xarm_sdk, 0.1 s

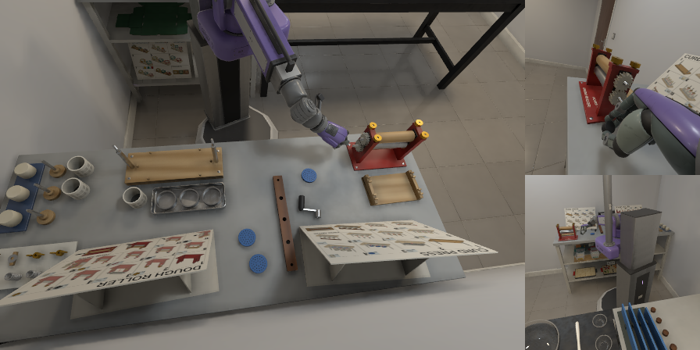R 637 146 928, -3 43 -90, 85 48 20, 14, tips 15 33 121, 24 62 123, 6 61 123, -8 28 65, -17 31 57. Base. Camera 949 -412 1705, -35 26 -90, 47 88 7
arm.set_servo_cartesian([636.6, 145.6, 927.8, 167.3, -22.2, 124.4])
arm.set_gripper_position(126)
arm.move_thumb(15.0, 32.8, 121.4)
arm.move_index(23.7, 61.9, 122.7)
arm.move_middle(6.0, 61.3, 122.8)
arm.move_ring(-7.7, 28.4, 64.7)
arm.move_little(-16.6, 31.4, 56.6)
base.move(0.0, 0.0, 0.0)

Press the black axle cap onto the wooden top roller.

arm.set_servo_cartesian([630.7, 163.7, 945.8, 161.6, -37.7, 118.5])
arm.set_gripper_position(0)
arm.move_thumb(16.9, 50.0, 114.9)
arm.move_index(21.9, 52.2, 120.2)
arm.move_middle(5.8, 52.4, 119.1)
arm.move_ring(-7.8, 28.9, 63.3)
arm.move_little(-16.2, 31.5, 57.3)
